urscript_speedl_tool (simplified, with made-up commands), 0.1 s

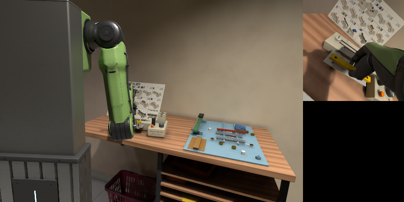R -121 331 1066, 1 100 3, 16 -3 99, 12, tips 15 33 124, 23 60 125, 6 60 125, -10 43 56. Base. Camera 1235, 1 20 98, 100 -4 0

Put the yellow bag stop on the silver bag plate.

speedl(in_tool([-0.007, 0.003, 0.005, 0.00, 0.00, 0.00]), a=5)
rq_move(255)
set_thumb([0.000, 0.000, 0.000])
set_index([0.000, 0.000, 0.000])
set_middle([0.000, 0.000, 0.000])
set_ring([0.000, 0.000, 0.000])
set_base([0.000, 0.000, 0.00])
